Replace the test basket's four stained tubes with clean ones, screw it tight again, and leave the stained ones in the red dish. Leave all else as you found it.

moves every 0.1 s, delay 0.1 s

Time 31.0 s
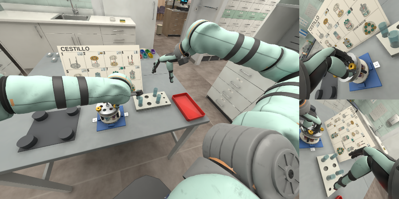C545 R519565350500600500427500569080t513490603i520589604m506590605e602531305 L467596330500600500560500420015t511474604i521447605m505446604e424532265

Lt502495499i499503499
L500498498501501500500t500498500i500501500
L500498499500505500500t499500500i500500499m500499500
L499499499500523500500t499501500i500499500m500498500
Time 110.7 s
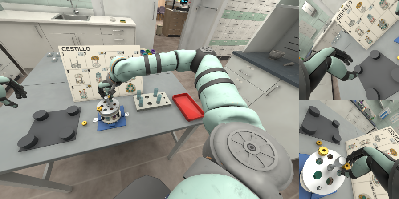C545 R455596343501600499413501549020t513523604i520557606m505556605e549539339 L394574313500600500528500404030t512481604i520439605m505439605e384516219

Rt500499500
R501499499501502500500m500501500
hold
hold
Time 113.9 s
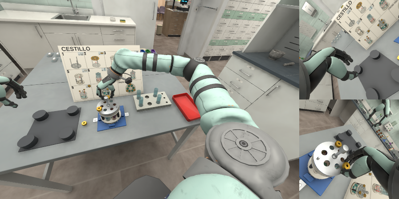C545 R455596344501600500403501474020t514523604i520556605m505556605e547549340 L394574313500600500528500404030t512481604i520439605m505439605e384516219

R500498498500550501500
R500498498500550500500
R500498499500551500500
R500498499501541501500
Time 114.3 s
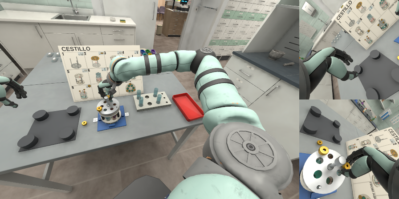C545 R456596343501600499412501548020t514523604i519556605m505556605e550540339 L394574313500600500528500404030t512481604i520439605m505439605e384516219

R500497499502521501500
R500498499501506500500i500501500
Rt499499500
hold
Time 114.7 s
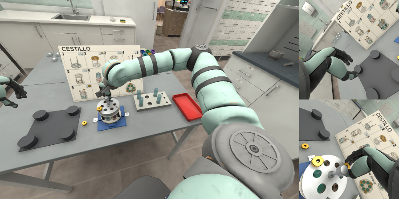C545 R455596343500600500429500571020t514523604i519556605m505556605e545538339 L394574313500600500528500404030t512481604i520439605m505439605e385516219

hold
Rt499502500i501497500m500498500
Rt499505500i501495500m500495500
R501498499500499500500i500495500
R501498499500495500500t500503499i499499499m500499499
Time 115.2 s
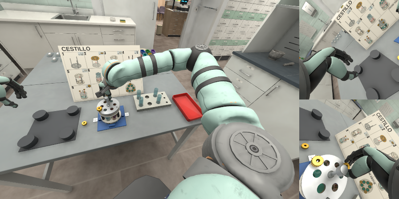C545 R455596343500600500429500571018t513524605i520555606m505555605e545538339 L394574313500600500528500404030t512481604i520439605m505439605e384516219

R501499499500478500500t501507497i499498498m500498498e510502500
R501499499500460500500t501511497i499496499m500496498
R501498500500451500500t500510497i500496499
R501498501500449500500
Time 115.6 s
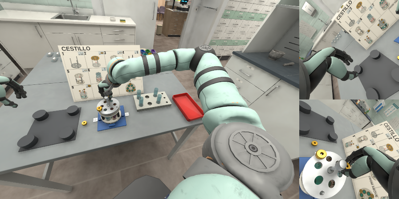C545 R456596343501600500410501544016t514526604i520554605m505554605e550538339 L394574313500600500528500404030t512481604i520439605m505439605e385516219

R500499501500449501500
R500499500499449501500t499508498i499495499m499495498
R500499499499449500500
R500499499500449500500
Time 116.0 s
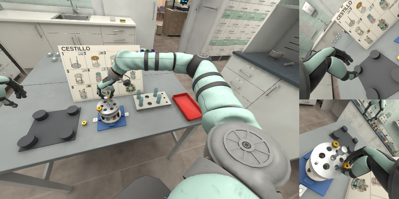C545 R456596344501600500405501469015t514526604i520554605m505554605e548546340 L394574313500600500528500404030t512481604i520439605m505439605e384516219

R500498499500448500500
R499498499499452500500
R499499498500470500500
R500498498t497508498m501496499
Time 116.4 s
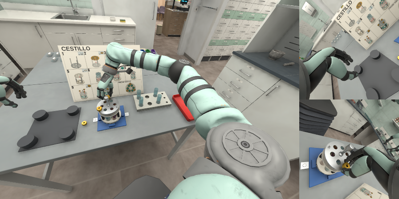C545 R455595344500600499452500412015t514526604i520554605m505554604e532552339 L394574313500600500528500404030t512481604i520439605m505439605e385516218

R501498498500498500500
hold
hold
Rt499507498i500497499m500497499
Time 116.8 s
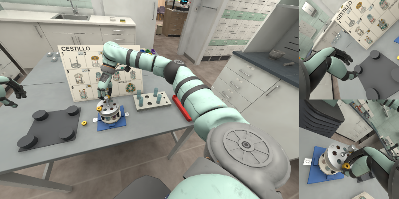C545 R455595344500600499460499408015t513526604i520553605m506554605e529552338 L394574313500600500528500404030t512481604i520439605m505439605e384516218

R500499499500505500500t500502500i500499500m500499500
R500499499500523500500t500499500i500501500m500501500
R501498499501541500500t500499500i500501500m500501500
R502498499500549500500t500499500i500502500m500502500
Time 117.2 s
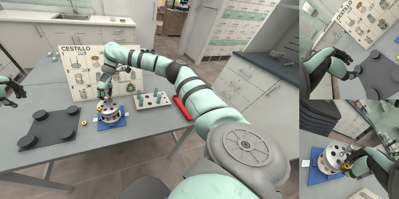C545 R455595344500600500446500416017t513524605i520554605m506554605e533552339 L394574313500600500528500404030t512481604i520439605m505439605e385516218

R502498499500551501500t500499500m500502500
R501499499500551501500
R501499498500550501500
R500498498500550501500
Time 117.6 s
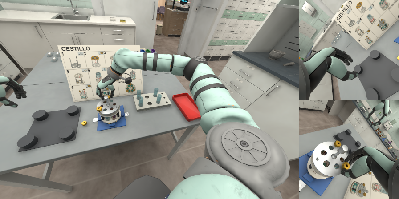C545 R455596344501600500403501476021t513523605i521556606m506556605e549547340 L394574313500600500528500404030t512481604i520439605m505439605e384516218

R500498498500550501500
R500498498500550500500i499500500
R500498499500548500500t500499500
R500497499501530501500i500501500
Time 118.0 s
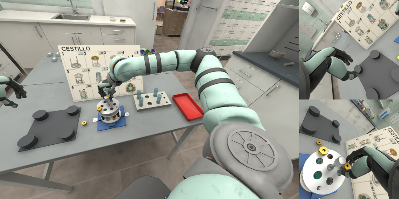C545 R456596343501600499413501549021t512523605i520556606m506557605e549539339 L394574313500600500528500404030t512481604i520439605m505439605e384516219

hold
hold
hold
hold
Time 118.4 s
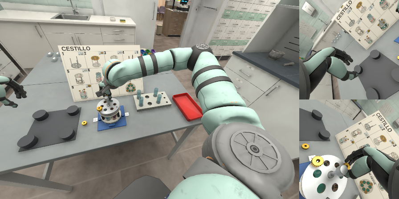C545 R455595343499600500429500570022t512522605i520557606m506557605e546537339 L394574313500600500528500404030t512481604i520439605m505439605e385516219

Rt500504500i500496500m500498500
R500499499t500505500i500494500m500495500
hold
R501499499500496500500t501504499i499499499m500499499
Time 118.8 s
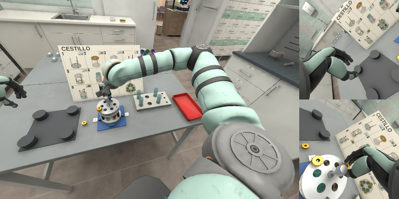C545 R455595343500600500429500570018t512524605i520554606m506555605e545537339 L394574313500600500528500404030t512481604i520439605m505439605e384516219

R501499499500478499500t501508497i499498498m500498498
R501499499500459499500t501512496i499496498m499496498
R501498500500451501500t500510497
R501498500500450501500i499495499
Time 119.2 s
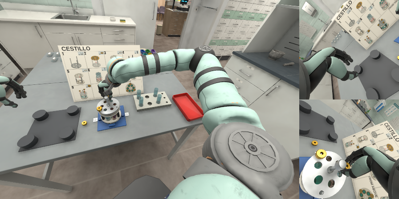C545 R456596343501600500410501544015t513526604i520554605m505555605e550539339 L394574313500600500528500404030t512481604i520439605m505439605e385516219

R500498500500449501500
R500498500499449501500i499494499
R500498500499449500500
R500499499500449500500
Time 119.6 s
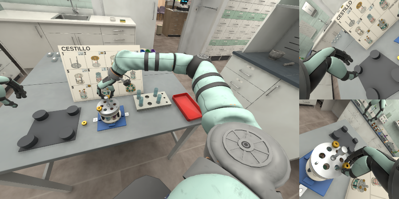C545 R456595344500600500405501469015t513526604i520554605m505554605e548547340 L394574313500600500528500404030t512481604i520439605m505439605e384516219

R499499499500449500500
R500498499500452500500
R500498498500470500500
hold
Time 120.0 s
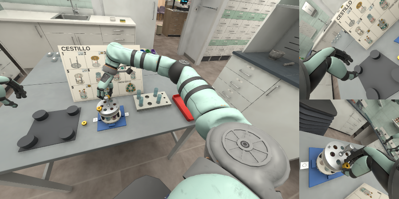C545 R456595344499600500452500412015t513526604i520554606m505554605e532553339 L394574313500600500528500404030t512481604i520439605m505439605e384516218

R501498498500498499500t498509497
hold
Rt498506498i500497498m501498499
Rt499504499i500498499m501499499
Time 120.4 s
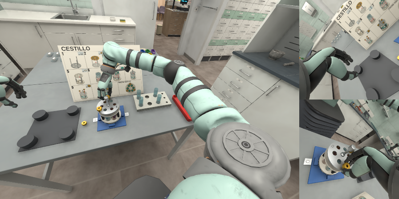C545 R455595344500600499460499408015t512526604i520553605m505554605e529553338 L394574313500600500528500404030t512481604i520439605m505439605e384516218

R500498499501501500500t500502500i500499500m500499500
R500498499500505500500t501500500i500500501m499500500
R501499499500523500500t500499500i500501500m499501500
R501499499500541500500t500498500i499502500m500502500
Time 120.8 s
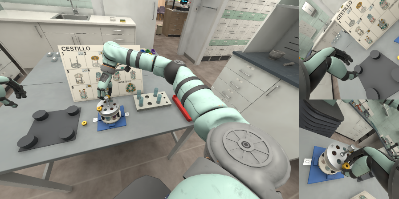C545 R455595344500600500457500410017t512525604i520554606m505555605e530553339 L394574313500600500528500404030t512481604i520439605m505439605e385516218

R502498499500549500500m500501500
R502498499500551501500
R501499498500551501500i500501500
R500498498500550501500
